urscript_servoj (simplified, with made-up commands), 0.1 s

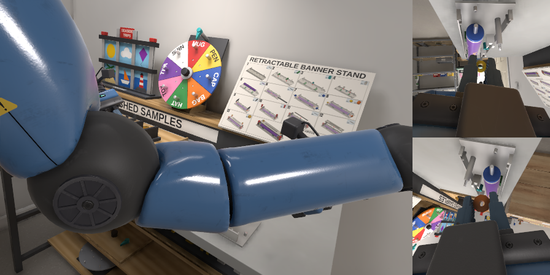R joints 43 25 76 48 -113 52, 510 -412 1031, 28 68 -67, -92 0 -39, 26. L joints -6 11 95 48 -89 96, 524 0 1029, 12 -76 -63, 98 -2 22, 16. Torso joints 805. Base. Camera 106 -504 1258, 82 47 -32, 54 -83 15
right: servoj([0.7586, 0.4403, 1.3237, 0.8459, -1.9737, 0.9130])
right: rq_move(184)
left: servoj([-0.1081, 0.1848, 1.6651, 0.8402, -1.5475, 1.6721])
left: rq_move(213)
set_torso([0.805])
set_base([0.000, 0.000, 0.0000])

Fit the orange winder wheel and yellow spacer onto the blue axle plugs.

right: servoj([0.7555, 0.4651, 1.2414, 0.8356, -1.9679, 0.9088])
right: rq_move(217)
left: servoj([-0.1084, 0.1792, 1.6360, 0.8410, -1.5244, 1.6466])
left: rq_move(235)
set_base([0.000, 0.000, -0.0002])
